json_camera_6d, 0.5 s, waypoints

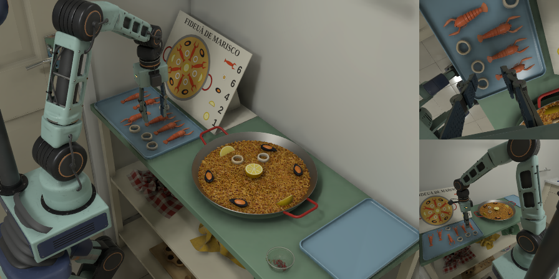R -182 -89 1768, 1 79 62, 89 -28 35, 51. Base. Camera 1898, 0 -79 -61
{"arm": {"position": [-0.182, -0.089, 1.768], "rotation": [-0.447, -0.549, 0.706, 0.895, -0.279, 0.349], "gripper": 0.051}, "base": [0.000, 0.000, 0.000]}

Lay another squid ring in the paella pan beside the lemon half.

{"arm": {"position": [-0.257, -0.084, 1.810], "rotation": [-0.423, -0.563, 0.710, 0.906, -0.263, 0.330], "gripper": 0.051}, "base": [0.000, 0.000, 0.000]}
